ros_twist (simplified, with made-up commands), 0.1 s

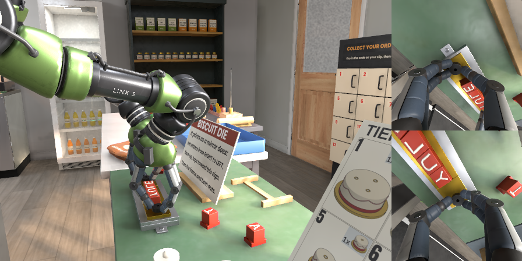R 328 -23 47, 0 0 -100, 96 -29 0, 16, tips 0 -17 145, 12 15 146, -12 17 146. L 301 150 46, 0 0 -100, 88 -48 0, 16, tips 0 16 145, 12 -17 146, -12 -17 146. Base. Camera 344 -605 328, 12 97 -21, 99 -12 -2

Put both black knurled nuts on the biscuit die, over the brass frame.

right_twist: {linear: {x: 0.002, y: -0.001, z: 0.004}, angular: {x: 0.00, y: -0.02, z: -0.99}}
right_gripper: {position: 0.001}
right_thumb: {thumb_x: 0.000, thumb_y: 0.000, thumb_z: 0.000}
right_index: {index_x: 0.000, index_y: 0.000, index_z: 0.000}
right_middle: {middle_x: 0.000, middle_y: 0.000, middle_z: 0.000}
left_twist: {linear: {x: 0.000, y: 0.000, z: 0.000}, angular: {x: 0.01, y: 0.04, z: -1.13}}
left_gripper: {position: 0.001}
left_thumb: {thumb_x: 0.000, thumb_y: 0.000, thumb_z: 0.000}
left_index: {index_x: 0.000, index_y: 0.000, index_z: 0.000}
left_middle: {middle_x: 0.000, middle_y: 0.001, middle_z: -0.010}
cmd_vel: {linear: {x: 0.000, y: 0.000}, angular: {z: 0.00}}
